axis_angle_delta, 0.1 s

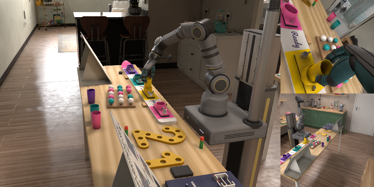R 329 -255 96, 1 -1 -100, 88 48 1, 35, tips 13 15 104, 18 62 105, 3 63 106. Base. Camera 785 1143 589, -26 -89 -36, -96 27 2

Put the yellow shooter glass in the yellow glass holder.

position: -0.1 0.0 -0.6; gripper: 2.0; thumb: 0.1 1.1 -0.2; index: 0.0 -0.7 -0.1; middle: 0.0 -0.3 -0.1
base: 0.0 0.0 0.0
